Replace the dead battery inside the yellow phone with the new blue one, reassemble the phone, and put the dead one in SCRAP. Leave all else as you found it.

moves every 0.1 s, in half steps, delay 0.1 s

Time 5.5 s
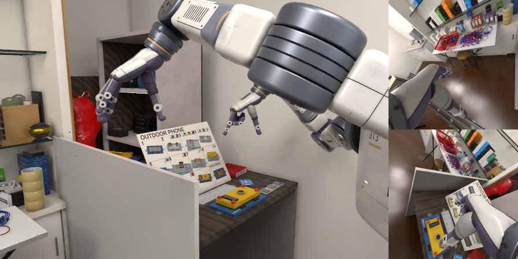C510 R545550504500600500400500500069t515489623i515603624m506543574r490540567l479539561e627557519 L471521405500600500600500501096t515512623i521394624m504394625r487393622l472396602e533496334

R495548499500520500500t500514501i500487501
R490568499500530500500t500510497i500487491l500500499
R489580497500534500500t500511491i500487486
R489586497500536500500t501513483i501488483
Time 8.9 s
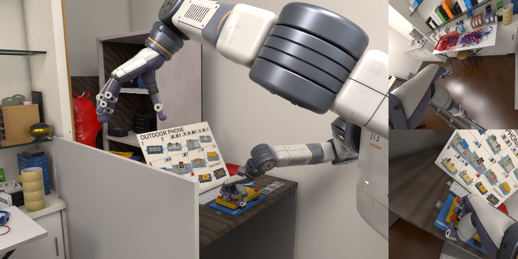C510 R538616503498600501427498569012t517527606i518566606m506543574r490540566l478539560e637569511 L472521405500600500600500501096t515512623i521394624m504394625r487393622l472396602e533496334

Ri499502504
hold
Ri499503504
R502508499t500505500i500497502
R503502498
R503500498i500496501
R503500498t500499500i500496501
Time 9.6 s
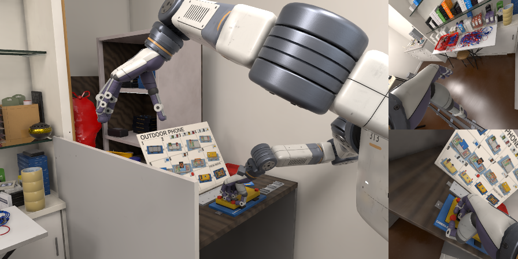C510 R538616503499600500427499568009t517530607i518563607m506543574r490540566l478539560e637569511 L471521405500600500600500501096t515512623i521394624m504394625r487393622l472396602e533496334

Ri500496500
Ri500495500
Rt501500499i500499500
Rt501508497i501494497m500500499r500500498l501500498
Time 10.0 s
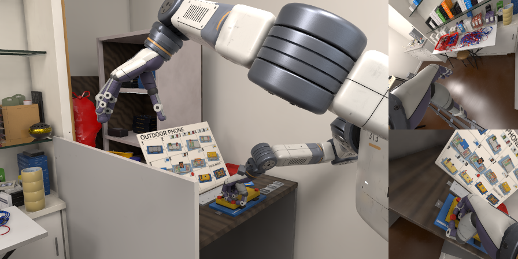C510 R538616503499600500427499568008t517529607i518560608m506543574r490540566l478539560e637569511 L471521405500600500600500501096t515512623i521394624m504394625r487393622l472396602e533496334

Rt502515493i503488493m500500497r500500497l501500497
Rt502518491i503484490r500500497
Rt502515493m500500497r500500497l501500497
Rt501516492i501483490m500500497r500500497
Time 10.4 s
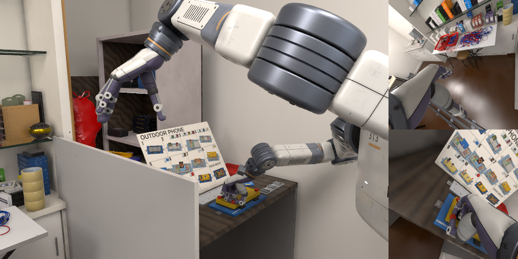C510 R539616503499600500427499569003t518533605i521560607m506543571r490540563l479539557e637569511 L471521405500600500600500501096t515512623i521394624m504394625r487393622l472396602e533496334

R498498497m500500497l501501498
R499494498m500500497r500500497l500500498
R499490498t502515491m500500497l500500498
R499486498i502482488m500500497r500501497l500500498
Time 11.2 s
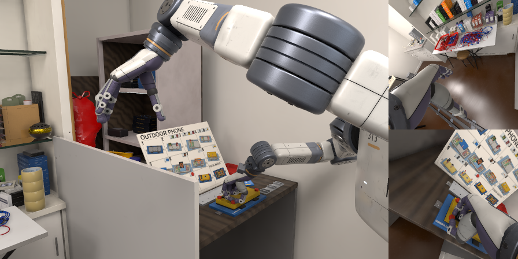C510 R538613503499600500427500568003t517533607i518558608m506543564r490541558l479540552e637568512 L471521405500600500600500501096t515512623i521394624m504394625r487393622l472396602e533496334

R502492499t503518489i503483490l500501499
R500492500t503513492i503487493m500501499l500501499
R500492500t503510495i502491495m500501499r499501499
R500494500l500501499
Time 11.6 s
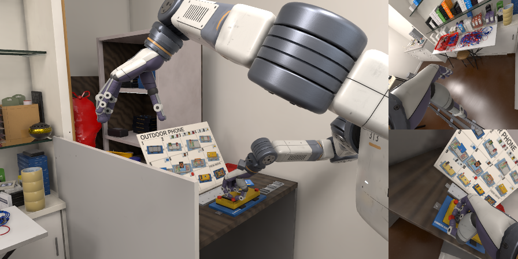C510 R538611503499600500427500568003t517533607i518558608m506545563r490541556l478541551e636568512 L471521405500600500600500501096t515512623i521394624m504394625r487393622l472396602e533496334

Rr499502499
hold
hold
R489490509t501509495
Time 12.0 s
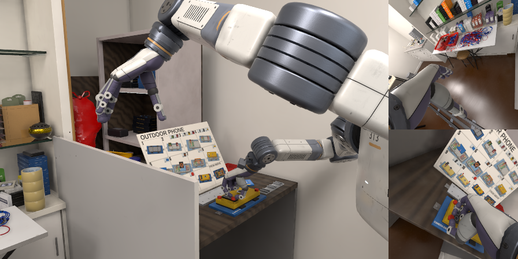C510 R538611503499600500427500568004t518533607i520558609m506545562r490543555l478542550e636568512 L471521405500600500600500501096t515512623i521394624m504394625r487393622l472396602e533496334

R474482520t501508496i500493496
R450482534t502506497
R432492546t502506497i500494497
R418502554t502505497i501495497m500500501r500500501l501499501e426454536
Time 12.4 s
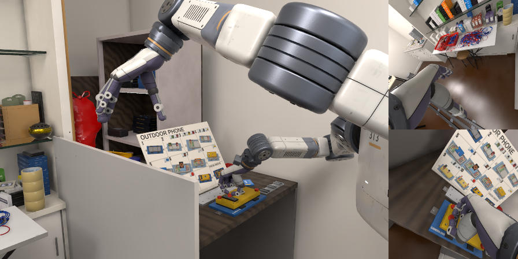C510 R532608507499600500427500568004t518533607i518558608m506545562r489543555l478542550e629565516 L471521405500600500600500501096t515512623i521394624m504394625r487393622l472396602e533496334

R416512558e422448533
R418526554t500506496e421438532
R427536549i501494497e422436525
R444544539t500507497i501493497e432438519
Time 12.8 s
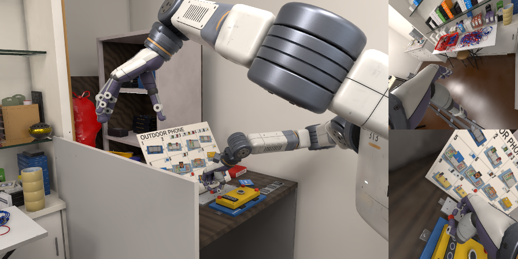C510 R517611517500600500427500568004t519533607i519558608m506545563r490543556l478541551e614553522 L471521405500600500600500501096t515512623i521394624m504394625r487393622l472396602e533496334

R463544528i501492496e450456510
R481538515t500508497e470482504
R491530508t500508496e484500500
R497522502t500507496i501493496e492512498
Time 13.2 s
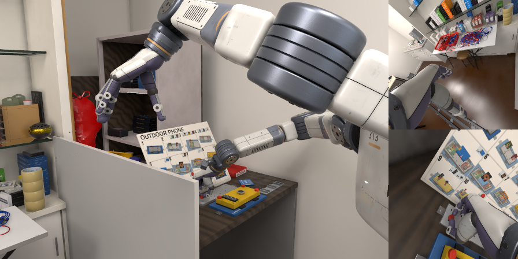C510 R510619522500600500427500568004t518533607i518558609m506545563r490543556l478541551e607548523 L471521405500600500600500501096t515512623i521394624m504394625r487393622l472396602e533496334

R499516498t501505497i501495497e496512498
R499508498t501504498i501496498m500499501r500499501l500500501
Rm500499502r500499502
Rt500504498m500499503l501499502
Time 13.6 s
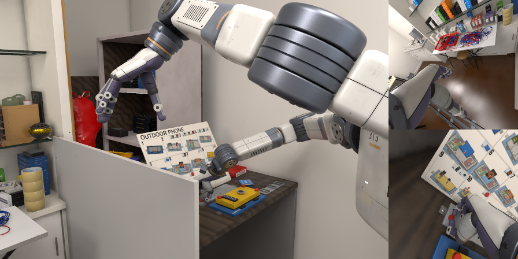C510 R510621522499600500427500568004t518533607i518558608m506545563r490542557l478541552e607549523 L471521405500600500600500501096t515512623i521394624m504394625r487393622l472396602e533496334

Rr500500502
hold
Rt500502499i500498499
R500500500t501500500i500499500m500500499r500500499l499501499
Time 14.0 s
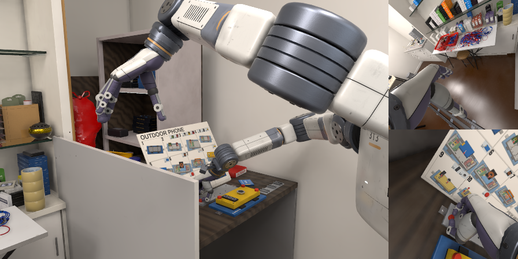C510 R510621522499600500427500568003t518533607i518558609m506544566r490542559l479540553e607549523 L471521405500600500600500501096t515512623i521394624m504394625r487393622l472396602e533496334

R500498500t500498500i500502500
R500494500t500495501i500505500
R503486501t499492501i499509499m500500502r500499502l500500501
R504472500t499496500m500500505r500499505l501499503
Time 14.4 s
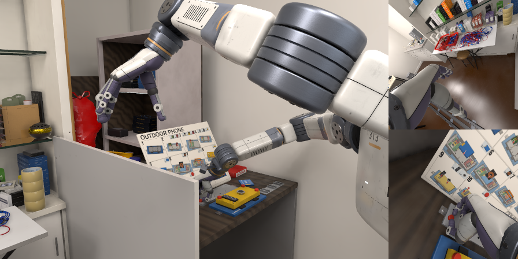C510 R510620522499600500427500568008t518530607i518561608m506544565r490542558l477541552e607548523 L471521405500600500600500501096t515512623i521394624m504394625r487393622l472396602e533496334

R511460491t499499499m500500506
R522452482m500500506l501498505
R538452478m500500504r500500502
R558466473m500500503r500500502
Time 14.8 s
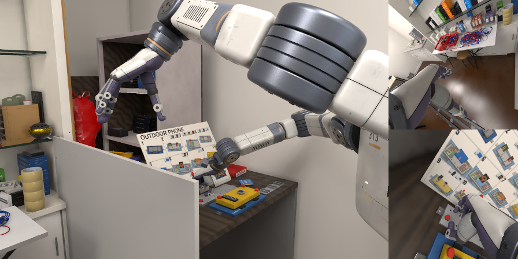C510 R512613520499600500427500568013t517527607i517567608m506544572r490541563l478539557e613550523 L471521405500600500600500501096t515512623i521394624m504394625r487393622l472396602e533496334

R570484469r500500502l500500502
R564510470r500500502
R546524476i500499500
R526532485r500499501l501500500
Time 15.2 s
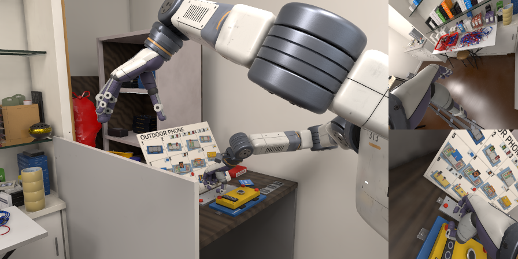C510 R524611515499600500427499568013t517527607i517567608m506544574r490541565l478539559e625561518 L472521405500600500600500501096t515512623i521394624m504394625r487393622l472396602e533496334

R512530493e510502497
R503518498e498494501
R500510500e497496502
R500504500
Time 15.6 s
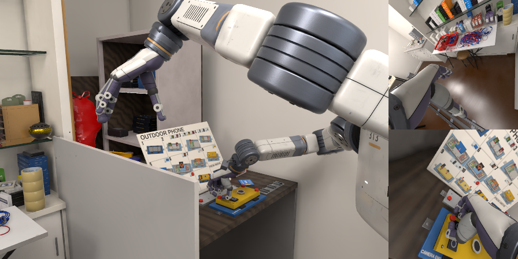C510 R527616514500600500427500568013t517527607i517566608m506544574r490540566l479539559e626562518 L471521405500600500600500501096t515512623i521394624m504394625r487393622l472396602e533496334

hold
hold
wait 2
Rt500505500i500495500
hold
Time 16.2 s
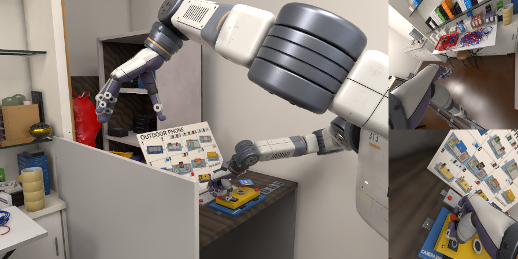C510 R527616514499600500427500568012t517528607i517566608m506544574r490540566l479539559e626562517 L471521405500600500600500501096t515512623i521394624m504394625r487393622l472396602e533496334

hold
Ri500495500
Ri500495500
Rt500497500i501495500
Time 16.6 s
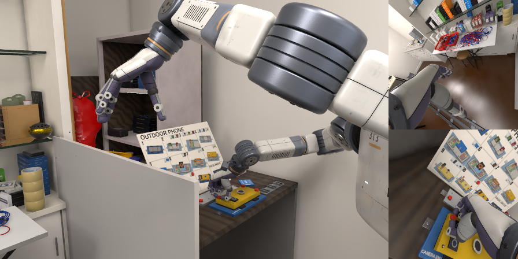C510 R527616514499600500427499568005t517532607i518560608m506544574r490540566l479539559e626562517 L471521405500600500600500501096t515512623i521394624m504394625r487393622l472396602e533496334

R498502501t501502498i501497498
Rt501510495i502491494m500500497r500500497l500500498
Rt502517491i503486490
Rt502516491i503484490m500500497r500500497l501500497
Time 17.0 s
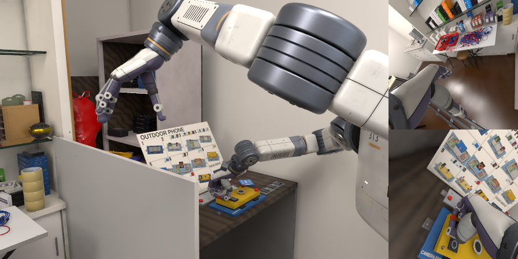C510 R526616514499600500427500568004t518532606i518559607m506544572r490540564l479539558e626562518 L471521405500600500600500501096t515512623i521394624m504394625r487393622l472396602e533496334

Rt502518491i504483490m500500497r500500497l501501497
Rm500500497r500500497
R501498502m500500497r500500497l500500498
R501494502m500500497r500500497l500500498
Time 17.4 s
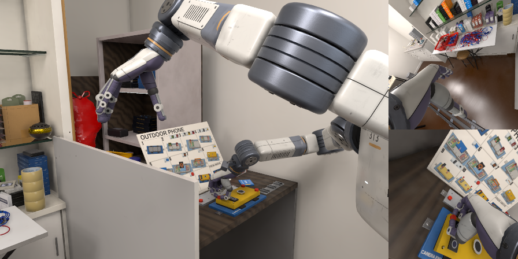C510 R526616514499600500427499568004t518533607i518559608m506544568r490540561l479540555e626562517 L471521405500600500600500501096t515512623i521394624m504394625r487393622l472396602e533496334

R501490502
R500486500m500500497r500501497l500501498
R500482500
R500480500t502518489i504483488m500500497l500501498
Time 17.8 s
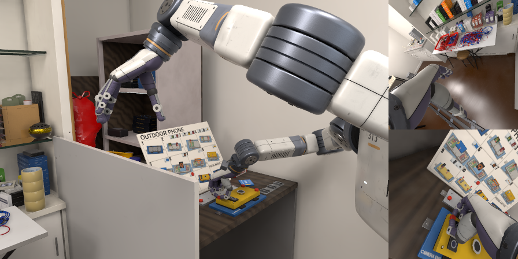C510 R527615514500600500427500568003t518533607i518558609m506544565r490540558l479540552e626562517 L471521405500600500600500501096t515512623i521394624m504394625r487393622l472396602e533496334

R500480500t502520488i505481487m500501498r500501499
R499482498
R499478498
R499474498t502520486i505481486r499501499l500501500
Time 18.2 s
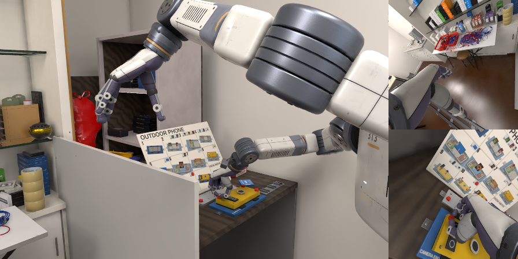C510 R526612514499600500427499568003t517533608i518557609m506545563r490541557l478541551e626562517 L471521405500600500600500501096t515512623i521394624m504394625r487393622l472396602e533496334

R502484499
Rt502517490i504485490m500501499l500501499
Rt501512493i502489493r500501499
Rt501511494i502490494
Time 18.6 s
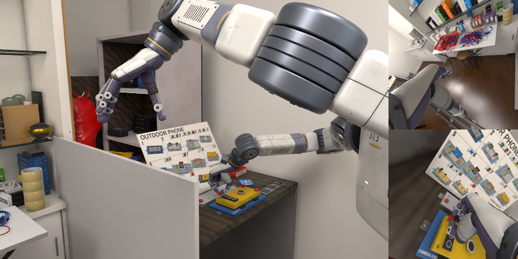C510 R526610514499600500427499568004t517533608i518557609m506546562r490542556l478542551e626562518 L471521405500600500600500501096t515512623i521394624m504394625r487393622l472396602e533496334

hold
Rr500501500
hold
R494496506t501509494i502492495
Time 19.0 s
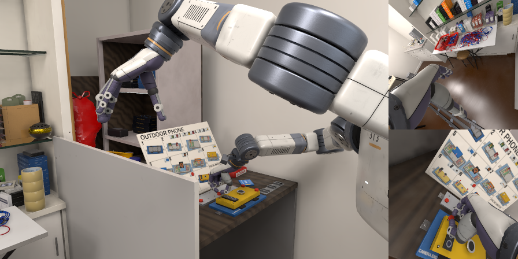C510 R526610514499600500427499568004t517533608i518557609m506546562r490543556l478542550e626562518 L471521405500600500600500501096t515512623i521394624m504394625r487393622l472396602e533496334

R484484516t501508495i502493496
R467486535t500507495i501494496
R446504554t501506496m500499501l500500501
R441530562i500494497r500500501e443452521
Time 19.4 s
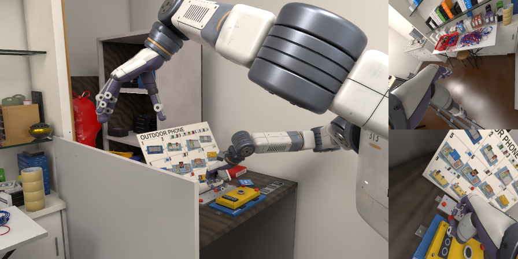C510 R521609520500600500427500568004t517533607i518558609m506546562r490543556l478542550e621559519 L472521405500600500600500501096t515512623i521394624m504394625r487393622l472396602e533496334

R449550552i501494497l501499501
R471554533t500506497m500500501
R486546515i501493496
R496532505t500507497r500500499
